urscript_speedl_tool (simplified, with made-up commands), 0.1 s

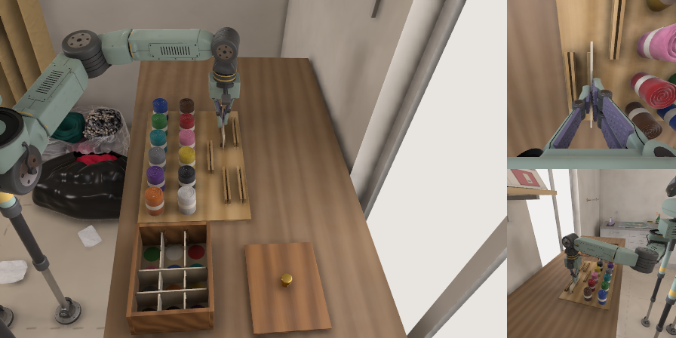R -23 819 988, 0 100 0, -99 0 -11, 2. Base. Camera 887, 6 72 69, 100 -8 0

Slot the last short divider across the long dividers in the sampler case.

speedl(in_tool([0.000, 0.001, -0.073, 0.00, 0.00, 0.00]), a=5)
rq_move(255)
set_base([0.000, 0.000, 0.00])
